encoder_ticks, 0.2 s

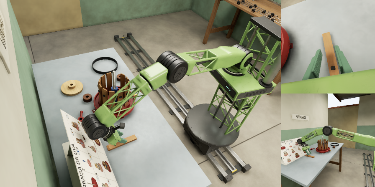R joints -18 71 45 5 101 8, 959 315 841, -61 -11 -79, -17 99 -1, 39. Torso joints 638. Base. Camera 1133 938 1819, -26 -66 -70, -95 31 7
1842,2860,2563,2103,3201,2135,39,638,0,0,2048

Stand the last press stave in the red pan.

1843,2860,2577,2107,3185,2131,39,638,0,0,2048
